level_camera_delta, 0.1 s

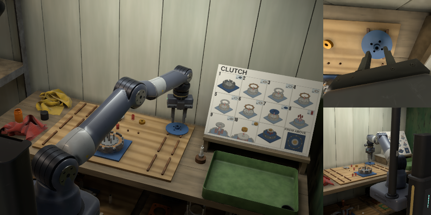R 131 867 1445, 1 100 0, 100 -1 5, 38. Base. Camera 938, 3 49 87, 100 -6 0

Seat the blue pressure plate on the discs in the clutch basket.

R500507500 B500500500
